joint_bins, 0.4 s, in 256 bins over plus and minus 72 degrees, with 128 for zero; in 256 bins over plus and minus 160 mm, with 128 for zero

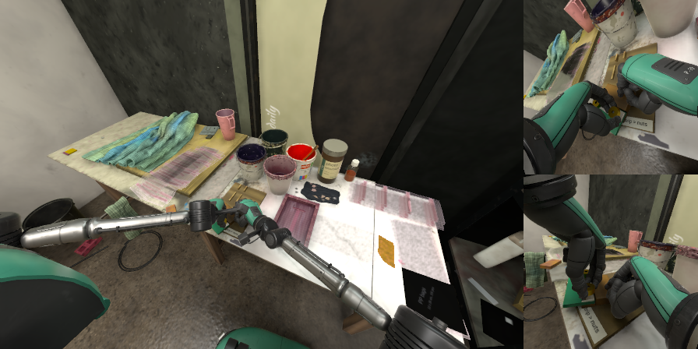R joints 40 -1 -70 60 64 1 -1, 470 260 33, 7 72 -69, 76 41 51, 0, tips 21 44 80, 17 50 125, 6 44 75, -10 40 66, -22 38 60. L joints 38 69 -67 121 16 -70 93, 426 280 42, 1 0 -100, -90 -44 0, 15, tips 19 -32 124, 23 -64 125, 6 -61 124, -10 -40 62, -21 -40 56. Torso joints 239. Base. Camera 138 25 596, 69 23 -69, 29 -96 -4

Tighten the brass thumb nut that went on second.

128 128 128 128 128 128 128 0 128 128 128 128 128 128 128 128 128 128 128 128 128 128 128 128 137 127 128 132 153 107 0 126 131 130 128 128 128 129 126 129 128 128 126 128 128 127 128 128 128 128
